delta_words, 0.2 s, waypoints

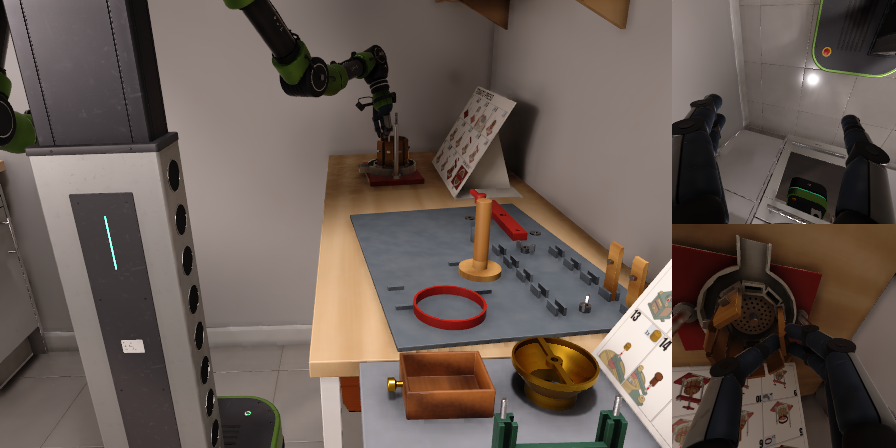R 146 321 1655, 8 95 31, -32 -27 91, 3, tips 0 -10 145, 12 9 147, -12 10 146. L -667 424 1280, 1 95 30, -3 30 -95, 126, tips 0 75 145, 12 -74 147, -12 -74 147. Base. Camera 1339, -1 36 93, 100 4 0

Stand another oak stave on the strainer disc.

R left 1 down 1 near 2 close 3t500510495i500490496m500491496 L right 0 tipaway 0i500500500m500500500 B500500500
